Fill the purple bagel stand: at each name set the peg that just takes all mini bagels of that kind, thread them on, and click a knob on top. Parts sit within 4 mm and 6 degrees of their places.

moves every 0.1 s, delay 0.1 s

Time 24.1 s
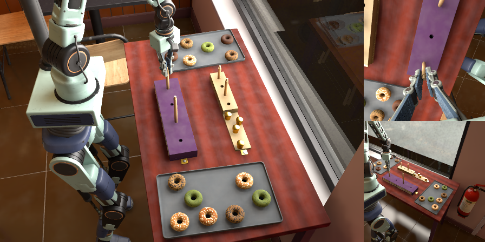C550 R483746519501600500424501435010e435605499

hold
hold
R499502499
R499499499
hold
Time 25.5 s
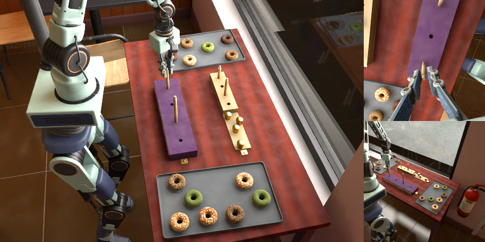C550 R483746519501600500424501435023e435605499

hold
hold
hold
hold
R500492500
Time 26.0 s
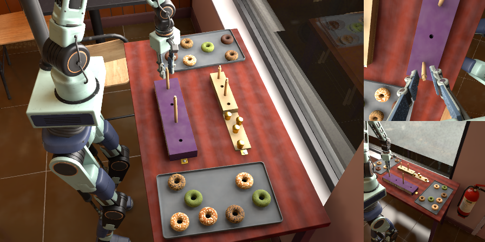C550 R483746519500600500424500435030e436605500

R501483500
R504472499
R510467498
R527478496
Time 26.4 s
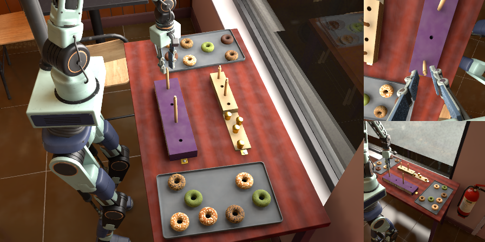C550 R485737519501600500424501435030e432603496

R543494495e520509514
R552502494
R552502493
R551502492
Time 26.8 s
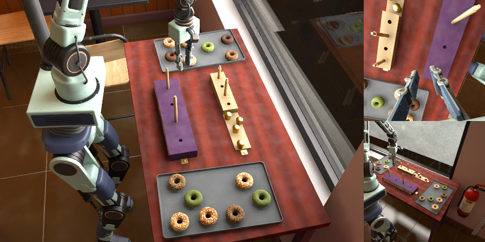C550 R503734516500600500424500435030e437605498

R552502493
R551503494
R550503493
R546506494
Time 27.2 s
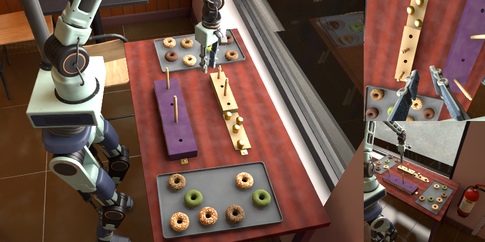C550 R525735513500600500424499435030e453614502

R542510494
R528512496
R514512498
R505507500
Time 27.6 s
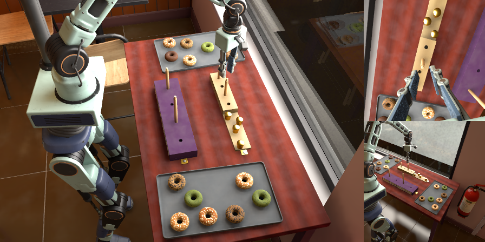C550 R541739511500600500424499435030e465623503

hold
hold
hold
R499507500
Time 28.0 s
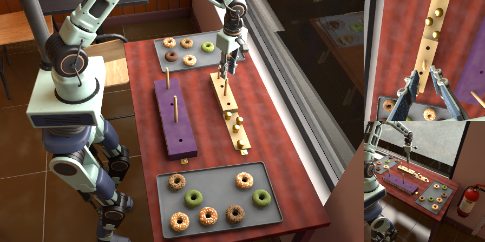C550 R541740511500600500424500435030e467624504

R500514500
R500522500
R500526500
R499523499
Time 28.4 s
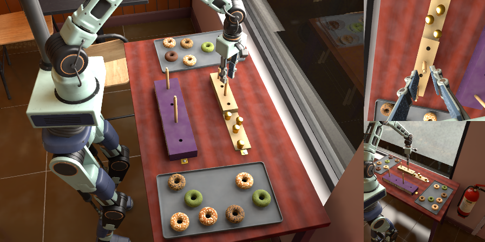C550 R541747511500600500424500435030e469627504

R500515499
R500508500
hold
hold
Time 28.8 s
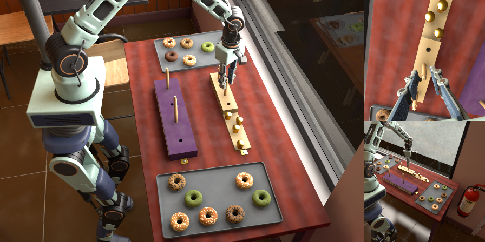C550 R541753511500600500424500435030e471630505

R500499500500500500470
hold
R500500500
hold
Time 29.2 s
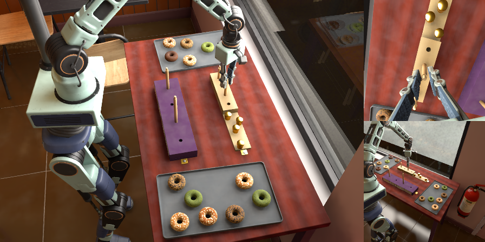C550 R541753511500600500424500435015e471630505

hold
hold
hold
hold
R500491500
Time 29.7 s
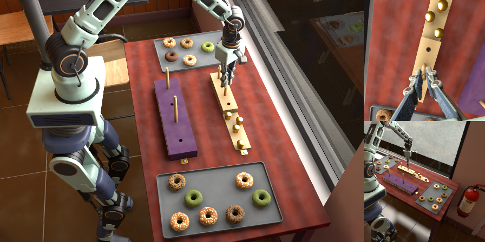C550 R541753511500600500424500435010e471630505

R500481500
R500466500
R498457497
R491455488
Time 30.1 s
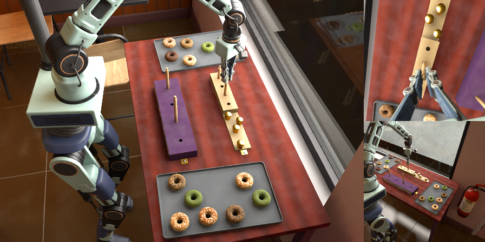C550 R541745511501600500424500435010e468626504

R482462477
R474477466
R470490458
R468497456
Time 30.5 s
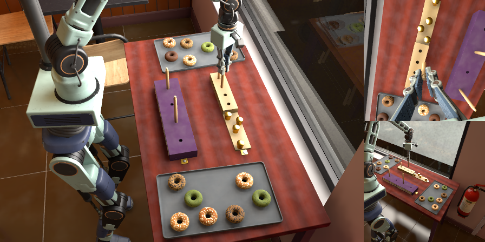C550 R534729502501600500424501435010e458615497

R467498456
R467498456
R467498456
R468498456500500501500
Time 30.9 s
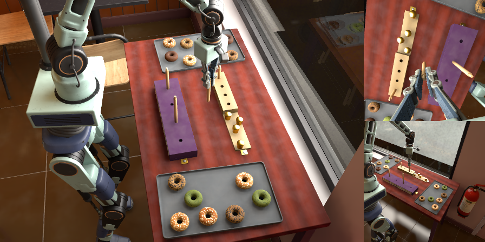C550 R520728482501600500424501435010e448607488

R468498456
R467500457
R468504458
R474516465
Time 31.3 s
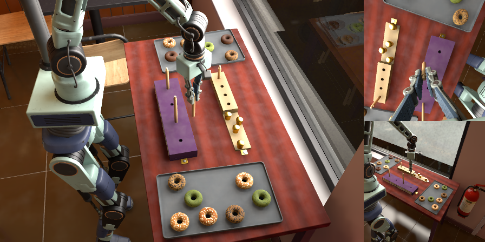C550 R505727463501600501424501435010e439602479

R482528476
R491528488
R497520495
R499511499
